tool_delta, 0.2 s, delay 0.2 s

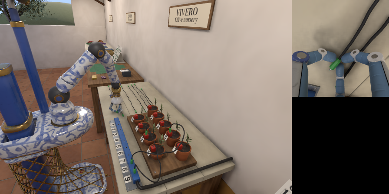R -215 682 1070, 0 100 -1, 97 0 23, 14, tips 0 -18 132, 10 5 131, -15 8 132. Base. Camera 680, 1 45 89, 100 -3 0

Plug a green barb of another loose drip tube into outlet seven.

R499499504500500500499t500499501i496498501m499501501 B500500500
